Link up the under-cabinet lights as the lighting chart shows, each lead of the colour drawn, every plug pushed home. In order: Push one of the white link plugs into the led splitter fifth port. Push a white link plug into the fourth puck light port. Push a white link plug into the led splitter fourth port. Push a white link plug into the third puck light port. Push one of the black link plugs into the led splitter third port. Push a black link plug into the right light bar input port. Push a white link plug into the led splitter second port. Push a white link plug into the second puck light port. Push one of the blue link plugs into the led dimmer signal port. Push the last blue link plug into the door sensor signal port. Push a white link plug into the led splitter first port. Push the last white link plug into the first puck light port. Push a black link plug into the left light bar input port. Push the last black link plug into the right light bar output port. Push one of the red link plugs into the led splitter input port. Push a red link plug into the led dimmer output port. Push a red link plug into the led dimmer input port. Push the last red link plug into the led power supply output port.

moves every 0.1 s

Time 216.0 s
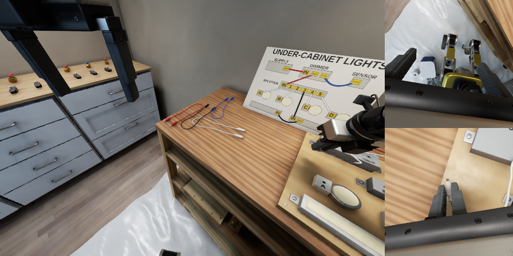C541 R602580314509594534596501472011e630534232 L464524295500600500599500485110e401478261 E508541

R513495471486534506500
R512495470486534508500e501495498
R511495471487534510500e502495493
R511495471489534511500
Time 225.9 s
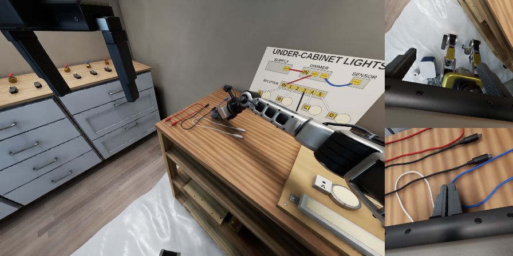C541 R527597383451571551572500570002e581553289 L464524295500600500599500485110e401478261 E508541

R514487493
R522484489
R533485484
R543489479
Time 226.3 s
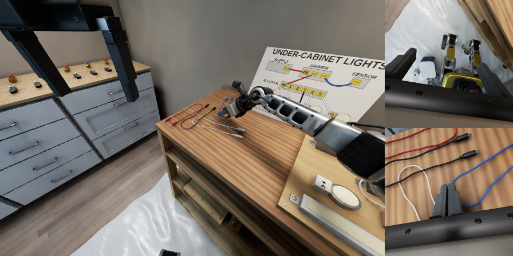C541 R537591379451571551572499569002e592551284 L464524295500600500599500485110e401478261 E508541

R551494473
R555497469
R556499466
R554500464
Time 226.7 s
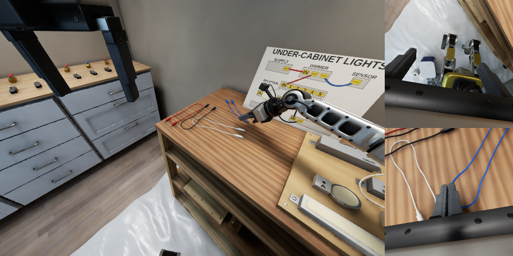C541 R559589366451571551572499569002e610551270 L464524295500600500599500485110e401478261 E508541

R553502461
R551503460
R547506462
R542509466
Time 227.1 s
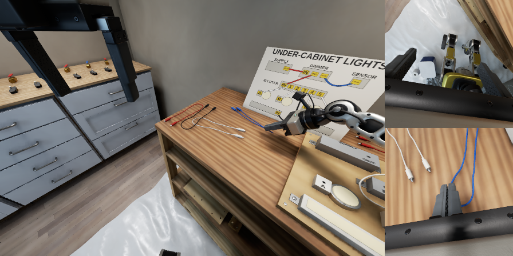C541 R581590350451571551572499569002e623550251 L464524295500600500599500485110e401478261 E508541

R534512474
R525514480
R516512487
R509509493
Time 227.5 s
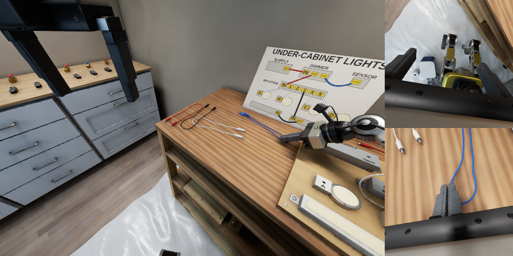C541 R593595340451571551572500570002e626549241 L464524295500600500599500485110e401478261 E508541

R504505497
hold
R500500500
hold
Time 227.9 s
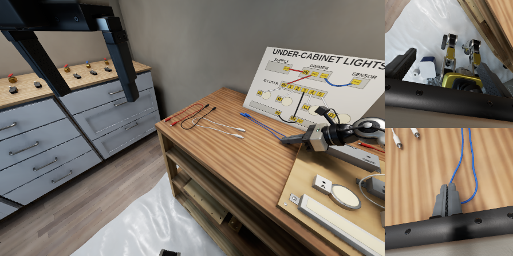C541 R594596340451571551572500570002e627549240 L464524295500600500599500485110e401478261 E508541

R500500501500500500524
hold
R500500500
hold
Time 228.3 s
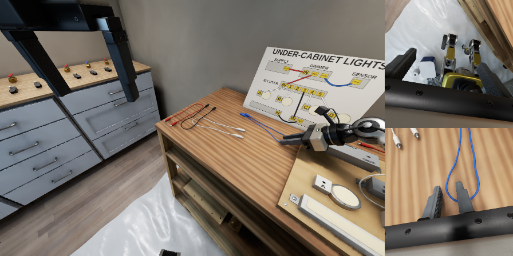C541 R594596340451571551572500570026e627549240 L464524295500600500599500485110e401478261 E508541

hold
hold
R501496499
R502490499
R502481498
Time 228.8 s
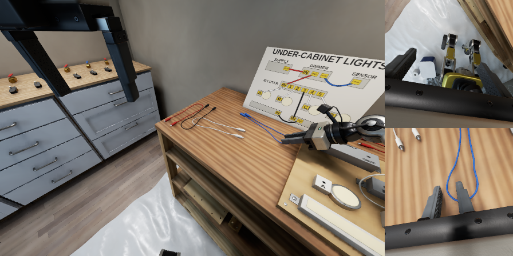C541 R594593339451571551572500570026e627548240 L464524295500600500599500485110e401478261 E508541

R502475499500500501500
R501470506501501502500
R497470517502501502493
R490475531503502503500
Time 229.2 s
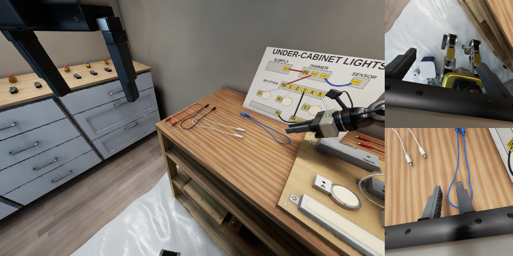C541 R594581344450568553573500569018e627546242 L464524295500600500599500485110e401478261 E508541

R485482543504503504500
R482492552504504504500
R480500556505504504500e475507545
R480510554505504504500
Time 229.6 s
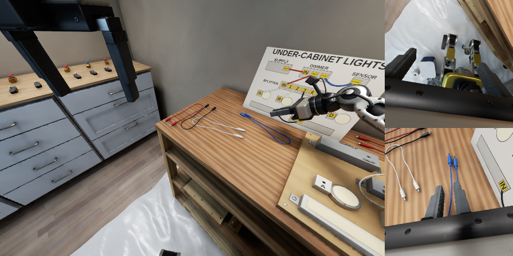C541 R586579366448561560576501565019e619549259 L464524295500600500599500485110e401478261 E508541

R483517548505504503500
R487523536504504502500
R492524524503503502500
R497520512
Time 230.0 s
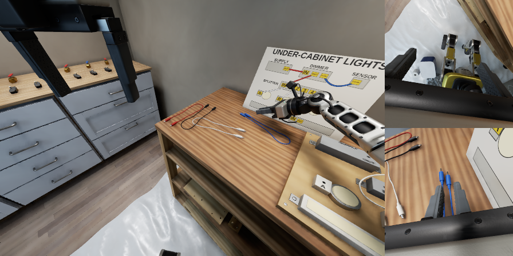C541 R580588380448557564578501562019e607554272 L464524295500600500599500485110e401478261 E508541

R499514504501501500500
R500507501
hold
hold
hold
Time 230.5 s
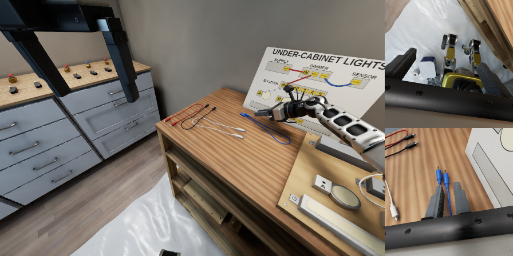C541 R580590380449556565579501562019e606556272 L464524295500600500599500485110e401478261 E508541

R497502503
R492504507
R486506512501501500500
R484507514
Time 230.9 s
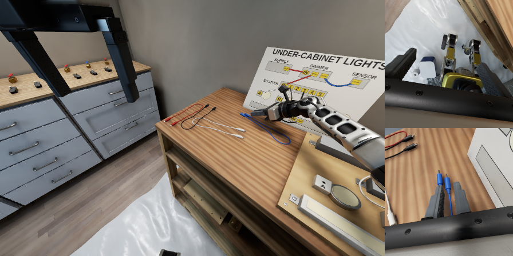C541 R576592384449556566579500561019e602556275 L464524295500600500599500485110e401478261 E508541

R486510512
R491511509500501499500
R495510505
R498507502500501500500
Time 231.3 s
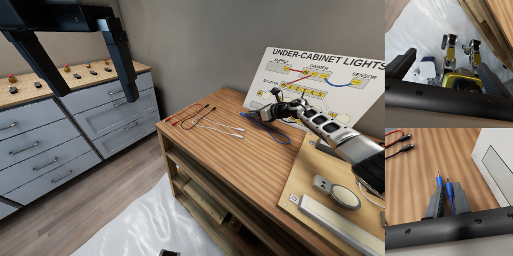C541 R573596387450556566580500560019e597557279 L464524295500600500599500485110e401478261 E508541

R500505500
R500504500500500500500
hold
hold
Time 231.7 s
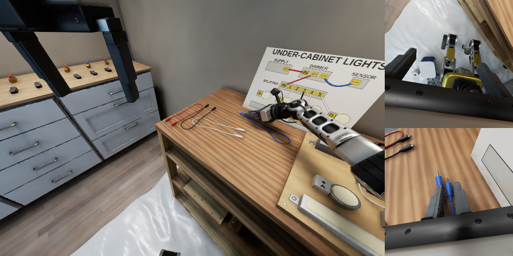C541 R573596387450555567580500560019e597558279 L464524295500600500599500485110e401478261 E508541

R499504500500500499481
hold
hold
R500504500499500500500
